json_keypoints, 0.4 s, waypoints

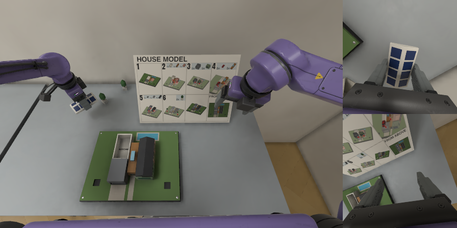R 424 -200 1043, 28 4 -96, -25 -96 -11, 80. L 568 369 904, 10 2 -99, 75 66 9, 57. Base. Head -1 55. Camera 122 -2 1435, 57 -1 -82, -3 -100 0
{"right": {"points": [389.4, -204.4, 1157.6, 436.0, -151.2, 1048.4, 411.1, -247.8, 1036.9]}, "left": {"points": [556.3, 366.0, 1023.1, 597.4, 394.2, 907.3, 539.6, 343.6, 900.1]}, "base": [0.0, 0.0, 0.000], "head": [-0.025, 0.959]}

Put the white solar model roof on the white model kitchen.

{"right": {"points": [389.4, -204.6, 1157.6, 436.0, -151.4, 1048.5, 411.1, -248.0, 1037.0]}, "left": {"points": [438.1, 248.3, 1027.9, 458.1, 280.7, 909.2, 437.3, 216.7, 907.3]}}
